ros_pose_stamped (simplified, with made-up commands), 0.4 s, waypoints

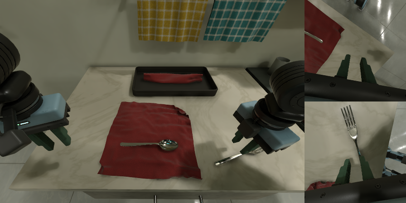R 403 -253 857, 0 0 -100, -97 -24 0, 24. L 377 222 921, 0 0 -100, -34 94 0, 26. Base. Head 0 45. Camera 227 0 1205, 71 0 -71, 0 -100 0
right_pose: {position: {x: 0.4031, y: -0.2527, z: 0.8568}, orientation: {x: -0.789, y: 0.615, z: -0.002, w: 0.000}}
right_gripper: {position: 0.0243}
left_pose: {position: {x: 0.3768, y: 0.2222, z: 0.9206}, orientation: {x: -0.173, y: 0.985, z: 0.002, w: 0.000}}
left_gripper: {position: 0.0257}
base: {forward: 0.0000, left: 0.0000, turn_left: 0.000}
head: {pan: 0.001, tilt: 0.784}

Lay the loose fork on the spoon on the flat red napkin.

right_pose: {position: {x: 0.4005, y: -0.2795, z: 0.8357}, orientation: {x: -0.802, y: 0.598, z: -0.002, w: -0.004}}
left_pose: {position: {x: 0.3769, y: 0.2224, z: 0.9207}, orientation: {x: -0.173, y: 0.985, z: 0.002, w: 0.000}}
base: {forward: 0.0000, left: -0.0001, turn_left: 0.000}
